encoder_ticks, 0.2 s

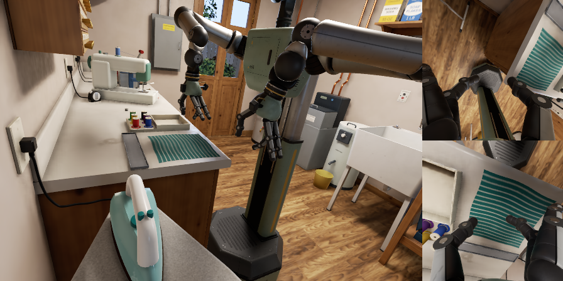R joints 108 17 -109 113 -70 10 71, 438 -34 122, 0 0 -100, -42 91 0, 52, tips 0 -37 145, 23 98 133, 0 32 146, -23 102 130. L joints 33 91 -26 138 -78 5 -110, 384 343 157, 21 -20 -96, 33 -91 26, 51, tips 0 37 145, 23 -103 129, 0 -32 146, -23 -103 129. Torso joints 823. Base. Camera 771 838 391, -43 -82 -38, -90 42 12
3279,2237,804,3337,1251,2166,2851,52,0,-37,145,23,98,133,0,32,146,-23,102,130,2429,3081,1751,3614,1165,2101,792,51,0,37,145,23,-103,129,0,-32,146,-23,-103,129,823,0,0,2048

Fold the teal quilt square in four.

3275,2234,809,3342,1252,2160,2873,50,0,-35,145,23,103,129,0,32,147,-23,103,129,2440,3040,1761,3613,1122,2085,802,50,0,35,145,23,-102,129,0,-33,146,-23,-102,129,823,0,0,2048
